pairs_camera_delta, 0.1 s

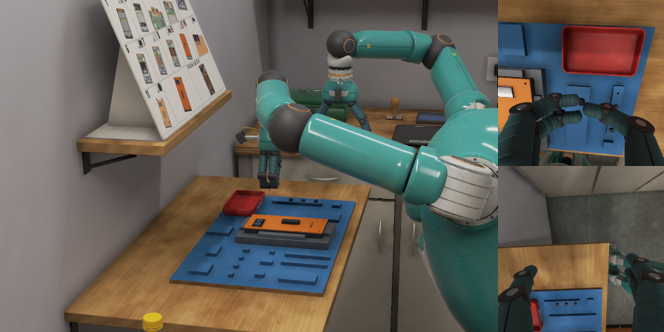R 229 -76 2102, 2 95 31, 97 6 -23, 126, tips 0 -75 146, 12 74 147, -12 74 147. L 53 50 1911, 1 97 25, 24 -25 94, 1, tips 0 11 129, 12 -10 131, -12 -5 129. Base. Camera 1602, -2 -95 -30

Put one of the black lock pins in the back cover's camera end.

R: thumb thumb_x=+0 thumb_y=+0 thumb_z=+0 index index_x=+0 index_y=+0 index_z=+0 middle middle_x=+0 middle_y=+0 middle_z=+0 | L: position x=-16 y=+12 z=-45 rotation rx=-0.2 ry=+0.0 rz=-0.2 grip=-1 thumb thumb_x=+0 thumb_y=-3 thumb_z=-2 index index_x=+0 index_y=+4 index_z=-2 middle middle_x=+0 middle_y=+0 middle_z=+0
